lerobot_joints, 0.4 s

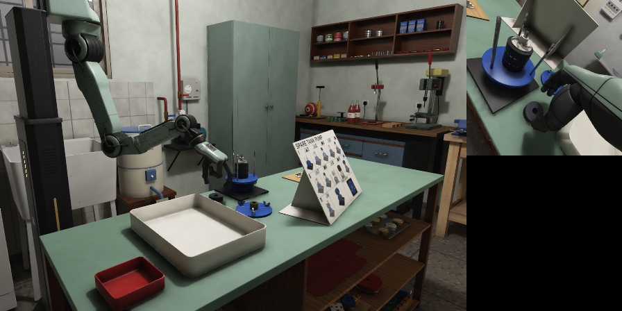R joints 57 11 103 -5 -77 8, 391 -474 80, 1 0 -100, 42 -91 1, 69, tips 19 12 149, 30 100 150, 8 101 150, -13 48 80. Torso joints 682. Base. Camera -359 -1410 457, 65 73 -22, 75 -67 0
{"j1.pos": 56.9, "j2.pos": 10.9, "j3.pos": 103.2, "j4.pos": -5.0, "j5.pos": -77.0, "j6.pos": 7.9, "grip.pos": 60, "thumb_x.pos": 19.5, "thumb_y.pos": 11.8, "thumb_z.pos": 148.6, "index_x.pos": 30.4, "index_y.pos": 99.9, "index_z.pos": 150.0, "middle_x.pos": 7.9, "middle_y.pos": 100.7, "middle_z.pos": 149.8, "ring_x.pos": -13.4, "ring_y.pos": 48.5, "ring_z.pos": 79.6, "t1.pos": 681.8, "forward.pos": 0.0, "left.pos": 0.0, "turn_left.pos": 0.0}

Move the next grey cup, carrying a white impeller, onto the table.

{"j1.pos": 54.3, "j2.pos": 18.5, "j3.pos": 109.9, "j4.pos": -6.5, "j5.pos": -91.9, "j6.pos": 8.6, "grip.pos": 61, "thumb_x.pos": 19.6, "thumb_y.pos": 11.6, "thumb_z.pos": 148.6, "index_x.pos": 30.4, "index_y.pos": 100.2, "index_z.pos": 150.0, "middle_x.pos": 7.9, "middle_y.pos": 100.9, "middle_z.pos": 149.9, "ring_x.pos": -13.4, "ring_y.pos": 48.7, "ring_z.pos": 79.0, "t1.pos": 681.8, "forward.pos": -0.1, "left.pos": 0.0, "turn_left.pos": 0.0}
